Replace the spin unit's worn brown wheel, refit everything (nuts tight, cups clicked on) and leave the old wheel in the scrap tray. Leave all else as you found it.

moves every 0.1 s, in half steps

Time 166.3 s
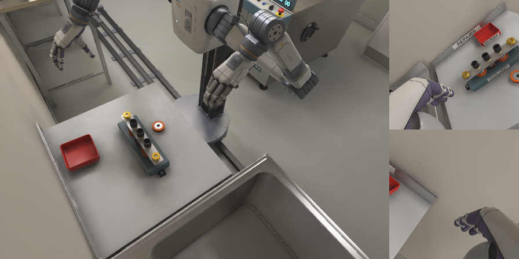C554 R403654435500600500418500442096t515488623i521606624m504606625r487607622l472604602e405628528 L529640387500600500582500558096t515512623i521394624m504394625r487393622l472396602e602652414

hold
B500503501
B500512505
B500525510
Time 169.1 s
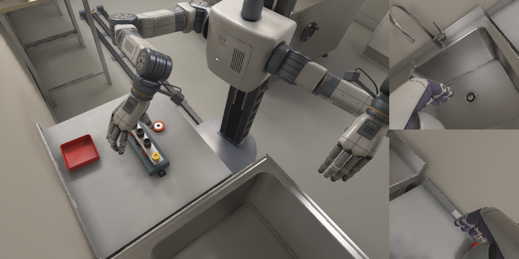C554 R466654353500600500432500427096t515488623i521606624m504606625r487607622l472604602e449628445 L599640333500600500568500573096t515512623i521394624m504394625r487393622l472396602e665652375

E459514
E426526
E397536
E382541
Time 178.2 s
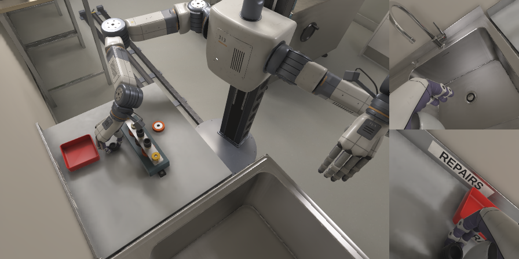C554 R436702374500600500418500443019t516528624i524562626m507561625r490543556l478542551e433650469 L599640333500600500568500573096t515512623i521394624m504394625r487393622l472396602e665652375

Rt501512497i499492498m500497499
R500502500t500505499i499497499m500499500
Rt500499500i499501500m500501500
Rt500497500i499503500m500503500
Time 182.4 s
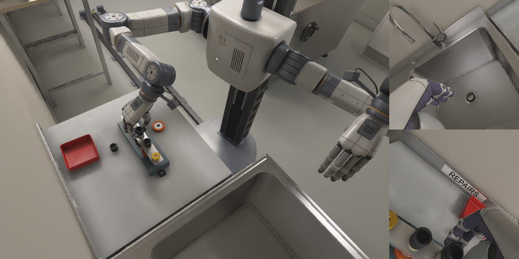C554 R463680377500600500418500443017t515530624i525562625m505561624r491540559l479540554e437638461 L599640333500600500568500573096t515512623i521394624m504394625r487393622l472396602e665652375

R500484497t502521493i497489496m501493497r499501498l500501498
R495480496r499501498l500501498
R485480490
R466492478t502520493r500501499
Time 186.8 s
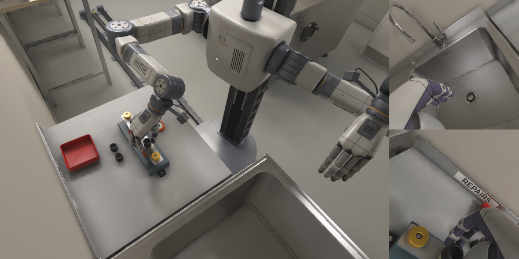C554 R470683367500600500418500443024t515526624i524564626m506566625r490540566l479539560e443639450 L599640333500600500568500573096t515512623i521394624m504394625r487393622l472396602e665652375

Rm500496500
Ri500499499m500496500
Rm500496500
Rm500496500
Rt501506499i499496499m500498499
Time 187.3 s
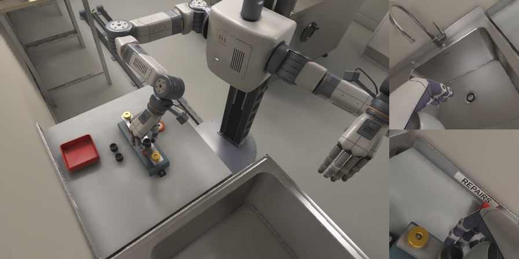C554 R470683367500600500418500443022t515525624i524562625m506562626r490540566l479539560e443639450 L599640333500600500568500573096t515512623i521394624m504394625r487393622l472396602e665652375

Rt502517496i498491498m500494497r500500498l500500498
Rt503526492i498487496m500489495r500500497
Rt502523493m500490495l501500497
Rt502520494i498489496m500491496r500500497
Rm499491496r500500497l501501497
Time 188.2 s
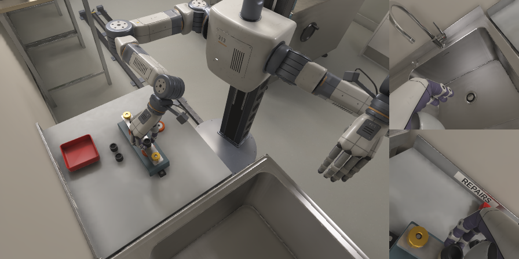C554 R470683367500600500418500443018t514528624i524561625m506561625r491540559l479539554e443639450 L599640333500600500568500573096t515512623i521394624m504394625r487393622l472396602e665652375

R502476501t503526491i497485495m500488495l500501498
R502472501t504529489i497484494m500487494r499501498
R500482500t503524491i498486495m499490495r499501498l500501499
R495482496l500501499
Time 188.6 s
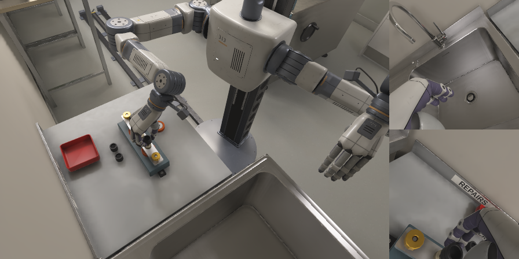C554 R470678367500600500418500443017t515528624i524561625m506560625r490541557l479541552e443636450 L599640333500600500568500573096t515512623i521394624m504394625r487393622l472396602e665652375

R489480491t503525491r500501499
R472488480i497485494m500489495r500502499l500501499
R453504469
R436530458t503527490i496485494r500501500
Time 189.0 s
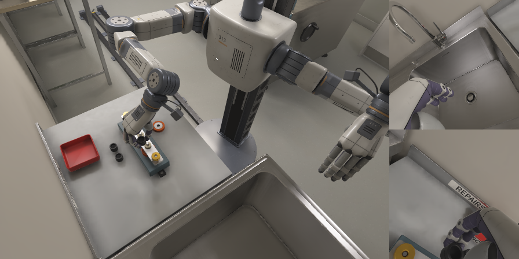C554 R465676363500600500418500443017t515528624i525561625m506560624r490543556l478542551e444635450 L599640333500600500568500573096t515512623i521394624m504394625r487393622l472396602e665652375

R430552453i496485494
R439572458t504528489i496484494
R454584468e503550490
R474584481e505552491
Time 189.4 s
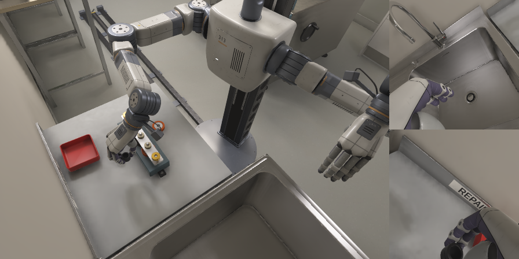C554 R452689355500600501418501443017t515529624i523561626m506560624r490543556l478542551e445642448 L599640333500600500568500573096t515512623i521394624m504394625r487393622l472396602e665652375

R486576491
R495552496
R500530500
R502514501
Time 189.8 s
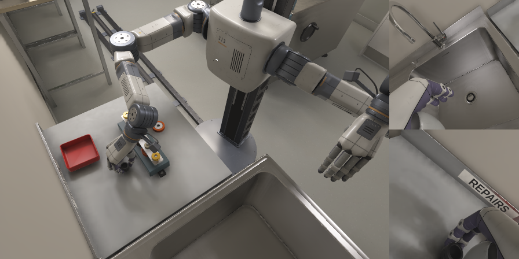C554 R450701353500600500418500443017t516529624i523562626m506560624r490543556l478542551e445649447 L599640333500600500568500573096t515512623i521394624m504394625r487393622l472396602e665653374

Rt502527490i498482493
hold
hold
Rt501514496i498491497m500494498
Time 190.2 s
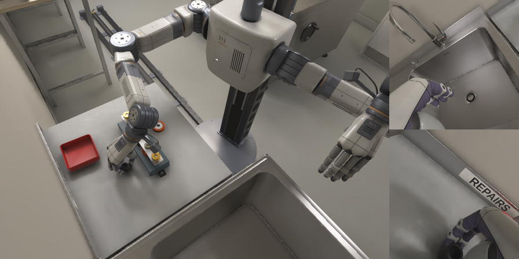C554 R450702354500600500418500443017t515529624i525561625m506560624r490543556l478542551e445649448 L599640333500600500568500573096t515512623i521394624m504394625r487393622l472396602e665653374

R500502500t501500500i499500500m500499500
Rt501498500i499503500m500502500
R500500500t501497500i499505500m500504500
R500492500t500492500i500513500m500512500r500499502l500499501
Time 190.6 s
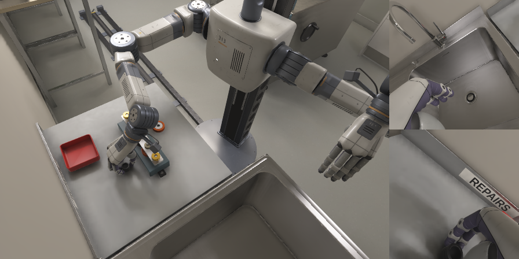C554 R451702354500600500418500443023t515525624i524564625m506563625r490543556l478542551e445649447 L599640333500600500568500573096t515512623i521394624m504394625r487393622l472396602e665653374

R500478500t500491500i500514500m500512500r500498505l501497503
R506454499t500496500i500508500m500508500r500499504l500499504
R514432501i500501500r500497504l500499503
R534420502r500498504l501499506
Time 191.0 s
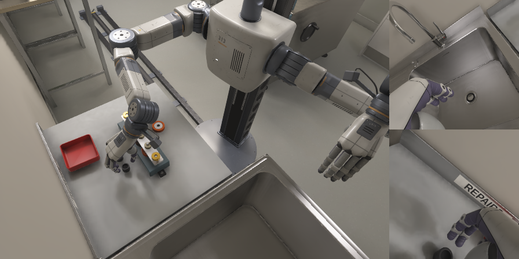C554 R452693354500600500418500443041t515519624i524575626m506574625r490541561l478540554e445645447 L599640333500600500568500573096t515512623i521394624m504394625r487393622l472396602e665653374

R552420503
R573432505r500500502
R586450505r500500502
R586472505
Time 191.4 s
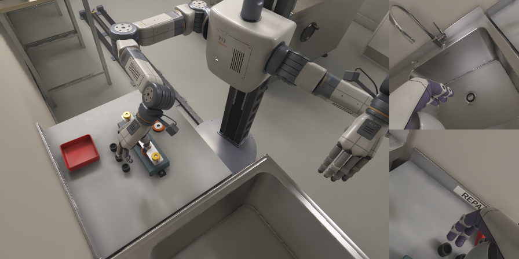C554 R466679355500600500418500443040t515519624i524574626m506574625r490540564l479539559e448637444 L599640333500600500568500573096t515512623i521394624m504394625r487393622l472396602e665653374

R577490506
R553514504r500501501
R529530503
R512536502
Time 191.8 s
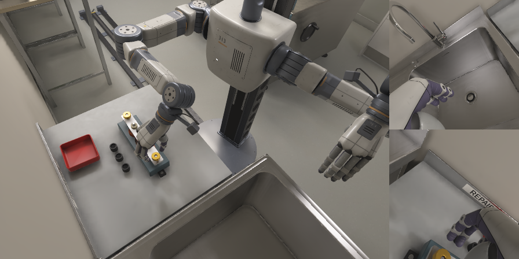C554 R478680356500600500418500443040t515519624i524574626m506574625r490540566l479539559e452637440 L599640333500600500568500573096t515512623i521394624m504394625r487393622l472396602e665653374

R503528500
R500516500
R500506500
hold
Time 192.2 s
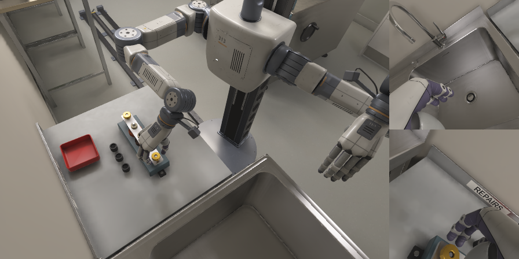C554 R478684356500600500418500443040t515519624i524574626m506574625r490540566l479539559e452639440 L599640333500600500568500573096t515512623i521394624m504394625r487393622l472396602e665653374

hold
R492500494
R482502491
R466502501e486508514
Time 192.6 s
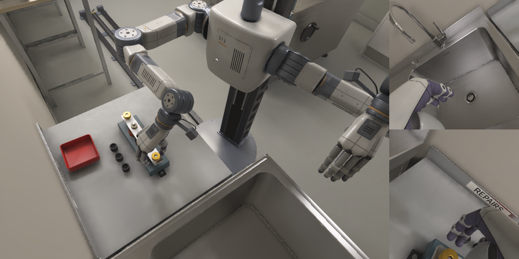C554 R476684355500600500418500443042t516517624i524574626m506574625r490540566l479539559e452639440 L599640333500600500568500573096t515512623i521394624m504394625r487393622l472396602e665653374

R454500509e477506525
R451500494t499505500e488506511
R460500467t499508500
R489500450t501509500
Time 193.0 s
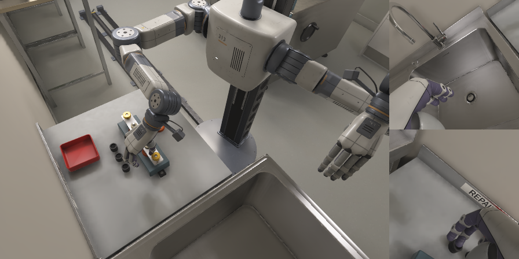C554 R467684352500600500418500443041t511518624i524574626m506574625r490540566l479539559e450640442 L599640333500600500568500573096t515512623i521394624m504394625r487393622l472396602e665652375

R522502451t504508500
R550500471t506505500
R557500500t506500501
R539500531t504495501
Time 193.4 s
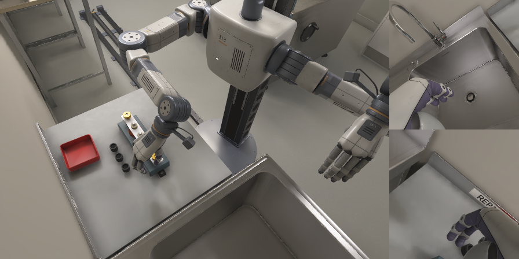C554 R476684348500600500418500443032t517527624i524574626m506574625r490540566l479539559e455640436 L599640333500600500568500573096t515512623i521394624m504394625r487393622l472396602e665652375

R510500552t501492501
R475500547t499494500
R453500529t493494500
R447500498t491500500
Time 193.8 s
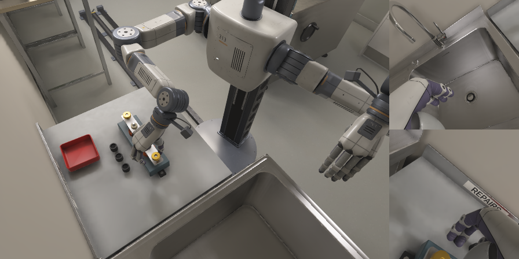C554 R472684356500600500418500443048t518511625i524574626m506574625r490540566l479539559e450640442 L600640333500600500568500573096t515512623i521394624m504394625r487393622l472396602e665652375

R456500469t492507499
R486500450t497511499
R519498448t502511499
R548498469t506508500
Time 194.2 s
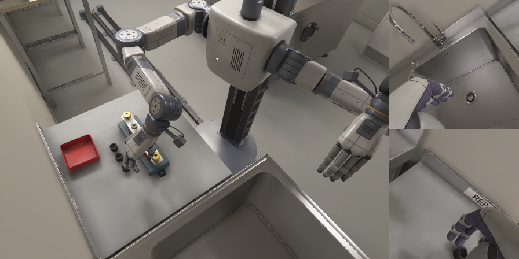C554 R470684348500600500418500443034t509525623i524574626m506574625r490540566l479539559e453639438 L599640333500600500568500573096t515512623i521394624m504394625r487393622l472396602e665652375

R559500497t507501501
R542502531t507495502
R510500552t503490502
R475500550t499490501e464510535
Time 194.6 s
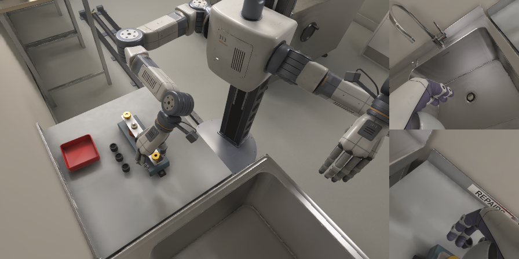C554 R476684353500600500418500443037t524522625i524574626m506574625r490540566l479539559e453639438 L600640333500600500568500573096t515512623i521394624m504394625r487393622l472396602e665652375

R454500532t494492501e468508533 Le498504496
R447502498t491499500
R457500468t492506499
R487498449t497509499
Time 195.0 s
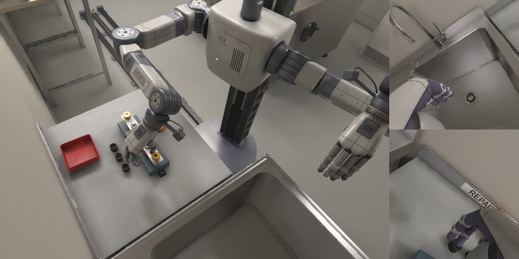C554 R467684352500600500418501443046t509513624i524574626m506574625r490540566l479539559e450640442 L599640333500600500568500573096t515512623i521394624m504394625r487393622l472396602e665653375

R517498450t502510499
R547498471t506507500
R561500498t508501501
R544502528t508495502
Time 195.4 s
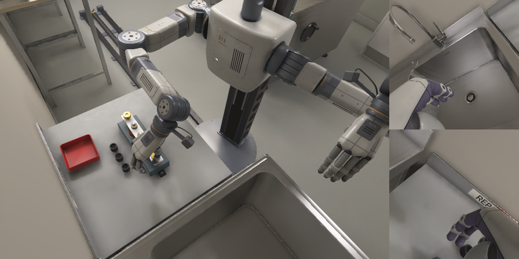C554 R476684348500600500418500443029t516530623i524574626m506574625r490540566l479539559e455639436 L599640333500600500568500573096t515512623i521394624m504394625r487393622l472396602e665653375

R514502550t504489502
R475500550t500489501
R452500533t494491501
R446500500t491498500
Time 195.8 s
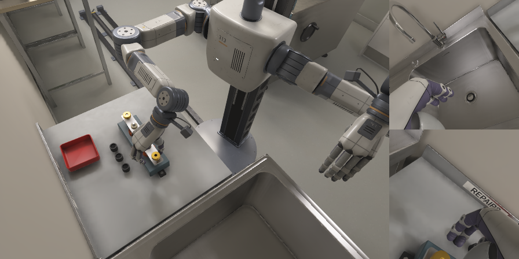C554 R471684356500600500418500443049t519510625i524574626m506574625r490540566l479539559e450639442 L599640333500600500568500573096t515512623i521394624m504394625r487393622l472396602e665653375

R456500469t491506500
R488500452t496510499
R520500450t501511500
R548498469t506508500
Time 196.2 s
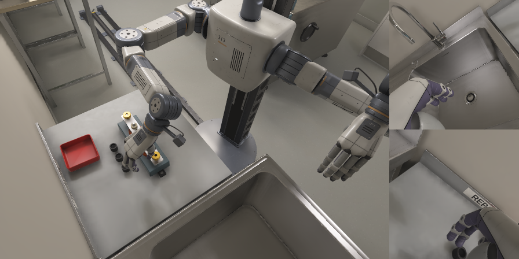C554 R469684348500600500418500443035t507524623i524574626m506574625r490540566l479539559e453639438 L599640333500600500568500573096t515512623i521394624m504394625r487393622l472396602e665653375

R561500495t509502501e521504481
R544502528t508494501e495508506
R515502551t504489502 Le500500500
R475500550t499489501
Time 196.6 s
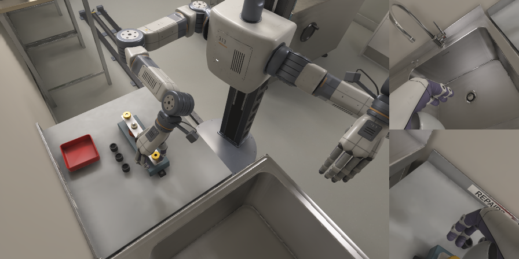C554 R476683353500600500418500443037t523522624i524574626m506574625r490540566l479539559e453639438 L600640332500600500568500573096t515512623i521394624m504394625r487393622l472396602e665653374

R452500533t494491501
R446502500t491498500
R457500468t492506500
R489500450t497509500
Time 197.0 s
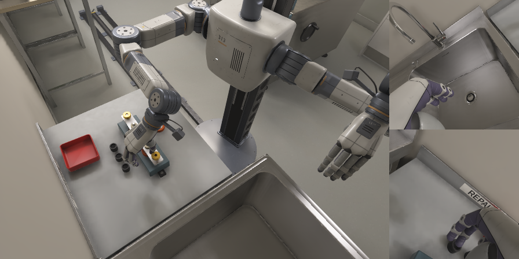C554 R467684352500600500418500443044t511515624i524574626m506574625r490540566l479539559e450639442 L599640333500600500568500573096t515512623i521394624m504394625r487393622l472396602e665653375

R522500451t501509500
R548500472t505504500e533508465
R560500499t505499500
R542502531t504494501
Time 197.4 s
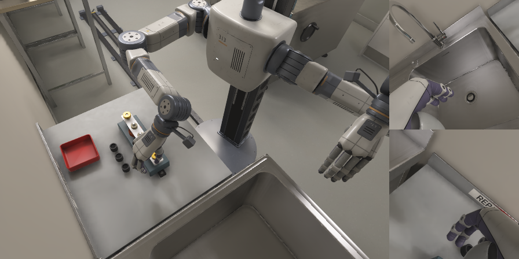C554 R475683347500600500418501443033t515526624i524574626m506574625r490540566l479539559e456640436 L599640333500600500568500573096t515512623i521394624m504394625r487393622l472396602e665652375

R507502552t501493501
R472500547t499495500
R452500528
R450500495t496503499
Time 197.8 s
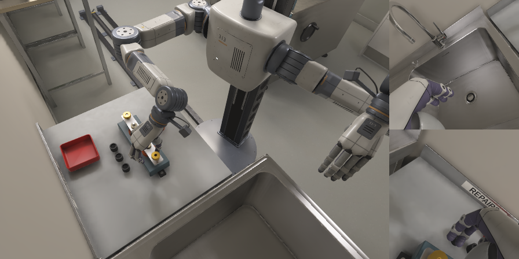C554 R470683356500600500418500443043t515516624i524574626m506574625r490540566l479539559e449640442 L599640333500600500568500573096t515512623i521394624m504394625r487393622l472396602e665652375

R464500465t499505500
R493500451t501504500
R522500454t502503500
R547500474t504500500
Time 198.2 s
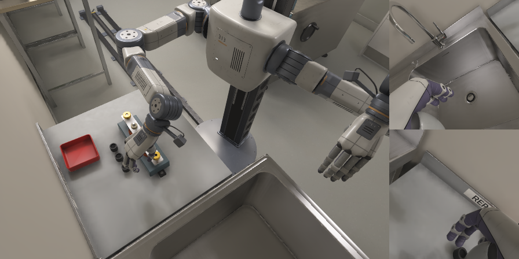C554 R470683347500600500418500443034t513525623i524574626m506574625r490540566l479539559e453639438 L599640333500600500568500573096t515512623i521394624m504394625r487393622l472396602e665652375

R558500501
R544500535t502494501
R519500556t500495501
R505498545t499497501
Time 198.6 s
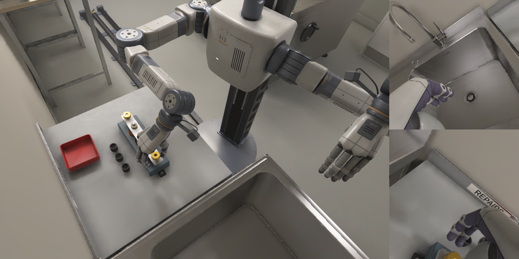C554 R477683353500600500418500443039t517520624i524574626m506574625r490540566l479539559e453639438 L599640333500600500568500573096t515512623i521394624m504394625r487393622l472396602e665652375

R504498521t498499500
R505498504t499501500
hold
hold
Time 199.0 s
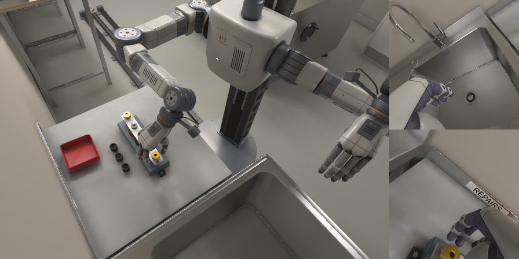C554 R478683356500600500418500443039t515520625i524574626m506574625r490540566l479539559e452639440 L599640333500600500568500573096t515512623i521394624m504394625r487393622l472396602e665652375

hold
hold
hold
Rt500505500i500494500m500496501
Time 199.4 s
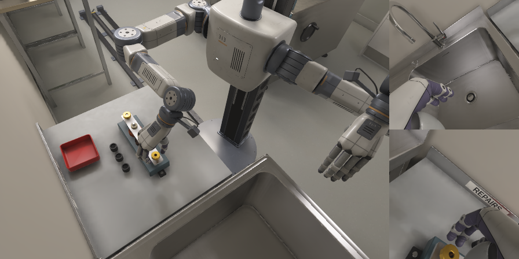C554 R478683356500600500418500443039t515520625i524574626m506574625r490540566l479539559e452639440 L599640333500600500568500573096t515512623i521394624m504394625r487393622l472396602e665652375

hold
Rt499505500i500494500m500495500
Rt499505500i500494500m500494500
Rt500505500i500494500m500494500
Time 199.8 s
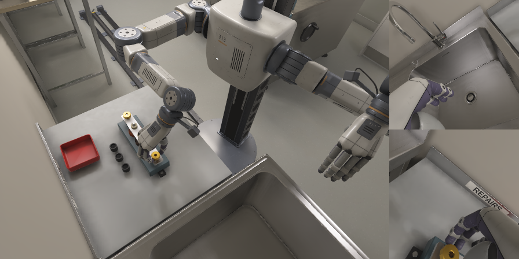C554 R478683356500600500418500443026t515526625i524566626m506567626r490540566l479539559e452639440 L599640333500600500568500573096t515512623i521394624m504394625r487393622l472396602e665652375

Rt500501500i500494500m500494500
Rt500502499i499498499m500499499
Rt501510497i499495498m500496498r500500499
Rt502518495i498493497m500494497r500500497l500500498
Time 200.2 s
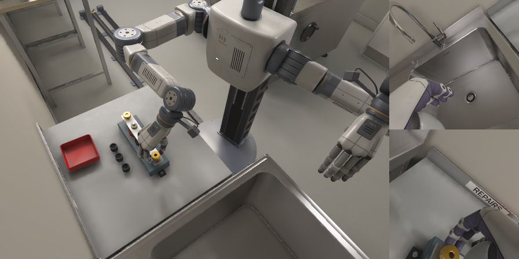C554 R478683356500600500418500443023t515527624i524564625m506565625r490540565l479539559e452639440 L599640333500600500568500573096t515512623i521394624m504394625r487393622l472396602e665652375

Rt502522493i498489497m500491496
Rt502521494r500500497l501500497
R501500498r500500497
R501494498l501501497
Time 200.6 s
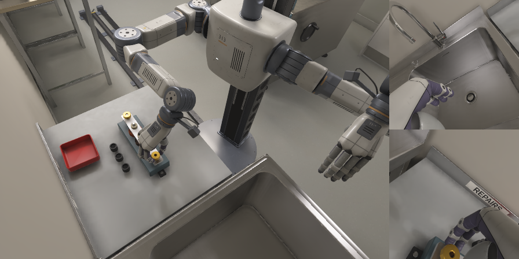C554 R478683356500600500418500443021t515528624i524564626m506564625r490540562l480539556e452639440 L599640333500600500568500573096t515512623i521394624m504394625r487393622l472396602e665652375

R502484501r500500497
R498474493
R492474481r500500497l500500498
R484488459
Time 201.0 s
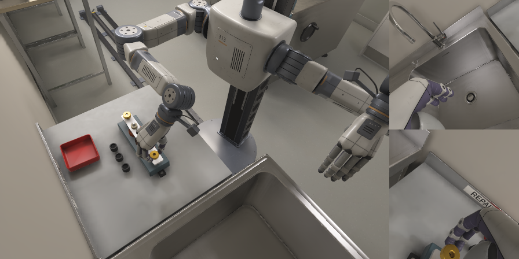C554 R477679353500600500418500443021t515528624i524564626m506564625r491540559l479540553e453636439 L599640333500600500568500573096t515512623i521394624m504394625r487393622l472396602e665652375

R475512436
R470542429t501520494r499501498l500501499e536528465
R475568441e530546473
R486580463e521546481
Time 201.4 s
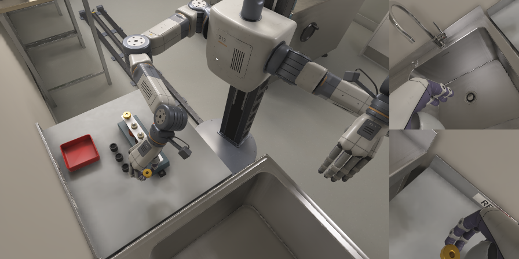C554 R472686341500600501418501443021t515528624i524564626m506565625r490541557l479540552e460641432 L599640333500600500568500573096t515512623i521394624m504394625r487393622l472396602e665652375

R494580482r500502499l500501499
R498566496
R500544500
R500526500
